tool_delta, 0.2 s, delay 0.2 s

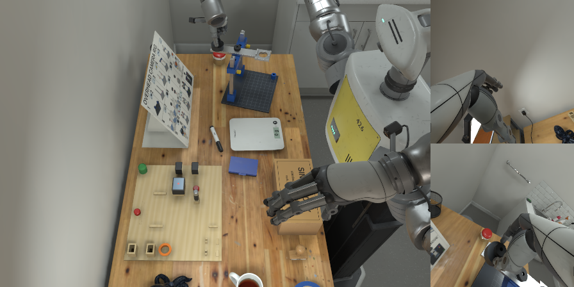R 5 978 1255, 5 100 -1, 17 1 99, 21, tips 14 25 134, 16 77 135, 7 47 80, -11 43 71. L 145 570 280, -48 87 -11, 86 49 15, 104, tips 9 10 133, 25 -112 135, 6 -113 135, -11 -113 131. Base. Camera 1229, 0 81 59, 100 0 0

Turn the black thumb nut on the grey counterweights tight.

R500500499500501409499t500499500i500499500m500500500r500500499 L500500500500500500500
